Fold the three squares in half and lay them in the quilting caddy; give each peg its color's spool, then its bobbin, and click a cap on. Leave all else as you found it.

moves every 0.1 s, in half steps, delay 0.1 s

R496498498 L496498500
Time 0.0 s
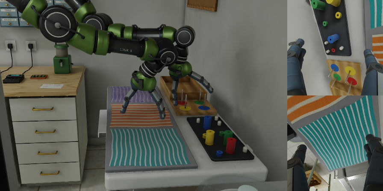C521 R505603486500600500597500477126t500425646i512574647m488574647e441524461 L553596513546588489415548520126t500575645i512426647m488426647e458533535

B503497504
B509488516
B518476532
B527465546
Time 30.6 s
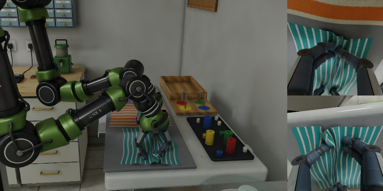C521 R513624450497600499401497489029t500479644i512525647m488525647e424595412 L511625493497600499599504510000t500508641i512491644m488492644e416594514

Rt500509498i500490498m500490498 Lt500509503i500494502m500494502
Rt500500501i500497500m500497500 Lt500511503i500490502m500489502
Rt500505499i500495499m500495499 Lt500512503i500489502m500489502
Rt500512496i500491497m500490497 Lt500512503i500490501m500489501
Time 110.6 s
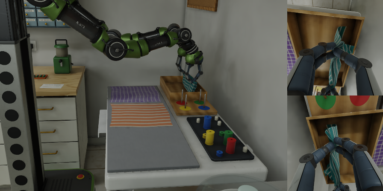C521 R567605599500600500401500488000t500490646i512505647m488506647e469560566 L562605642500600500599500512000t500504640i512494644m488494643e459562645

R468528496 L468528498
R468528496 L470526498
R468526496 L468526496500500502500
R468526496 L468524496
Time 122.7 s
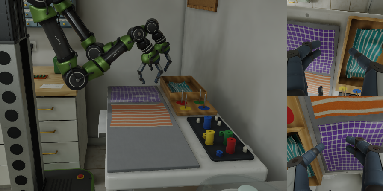C521 R512603585500600500401500488047t500467645i512532647m488532647e428591553 L524600636489599499599511512061t500540646i512462646m488461647e438581644

R461506484t500496500i500504500m500504500 L420504466500500494500t500501500i500499500m500499500
R461506484500500502500t500496500m500504500 L422506468500500494500t500501500m500499500
R463506486t500496500i500504500m500504500 L424508468500500494500t500501500i500498500
R465506486i500504500m500504500 L428510470t500501500m500499500
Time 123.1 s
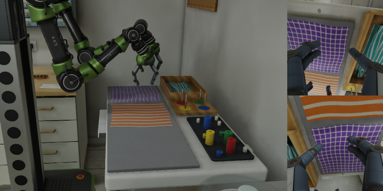C521 R506604583499600500401499488056t500463645i512535647m488536647e422593550 L511601631493600499599507512063t500541645i512461646m488461647e426587643

R467506486t500496500i500504500m500504500 L431512470500500496500t500501500m500498500
R469504486i500504500 L435512472500500496500t500501500
R471504488 L439514473500500496500m500499500
R472504491 L445514475500502496500
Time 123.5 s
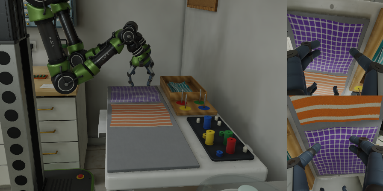C521 R501605580499600500401499488064t500459645i512540647m488540647e417594548 L500603626496600499599504512065t500541645i512460646m488459647e415591643

R474504491t500499500m500501500 L451516479500500496500
R478502493 L459514484
R484502493 L467512486500500498500
R490500497 L478506491
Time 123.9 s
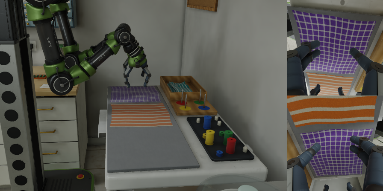C521 R497606579499600500401499488065t500458645i512541646m488540647e413595546 L493605622498600500599502512065t500542645i512460646m488459646e407593643

R494500498
hold
hold
hold
B500497500
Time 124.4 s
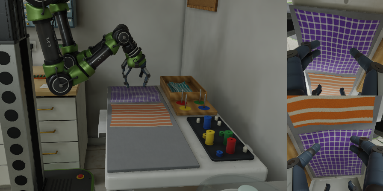C521 R496606578499600500401499488065t500458645i512541646m488540646e412595545 L491606621498600500599502512065t500542645i512460646m488459646e404594644

B500488500
B500475500
B500462500
B500451499
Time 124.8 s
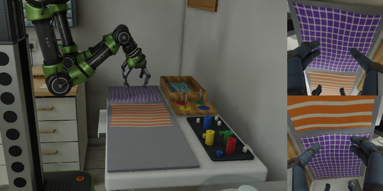C521 R497606573499600499401499488065t500458645i512541646m488540646e413595541 L491606616498600499599502512065t500542645i512460646m488459646e405594639

B500443499
B499439500
B499437500
L496500504 B500438500
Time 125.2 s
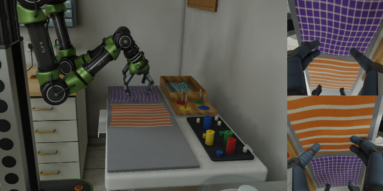C521 R500606547498600500401499488065t500458645i512541646m488540646e415595518 L495606590498600500599502512065t500542645i512460646m488459646e408594616

B500442499
B500448499
B499457500
R498498506498500500500 B500468500
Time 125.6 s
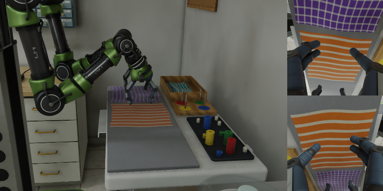C521 R503606522498600500401499488065t500458645i512541646m488540646e418595493 L498606566498600500599502511065t500542645i512460646m488459646e411594591

B500481500
hold
hold
R498498504
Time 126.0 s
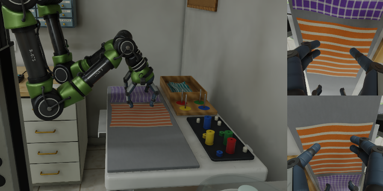C521 R503606516498600500401498488065t500458645i512541646m488540646e420595484 L498606559498600500599502511065t500542645i512460646m488459646e411594582

hold
hold
hold
hold
